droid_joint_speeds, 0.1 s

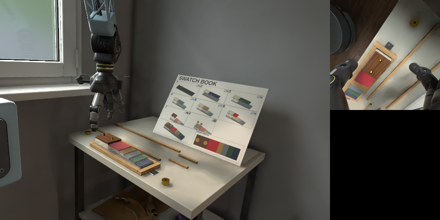R joints -21 43 5 104 -5 33 5, 655 276 900, -1 0 -100, 91 41 -1, 115, tips 0 -73 176, 30 125 157, 0 65 178, -30 125 157. Torso joints 569. Camera 70 -338 1158, 83 50 -24, 53 -84 9

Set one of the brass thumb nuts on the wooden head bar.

[0.09, 0.08, 0.26, -0.16, -0.34, 0.13, -0.78, 0.35, 0.000, 0.024, 0.002, 0.000, 0.000, 0.000, 0.000, -0.041, 0.002, 0.000, 0.000, 0.000, 0.001]
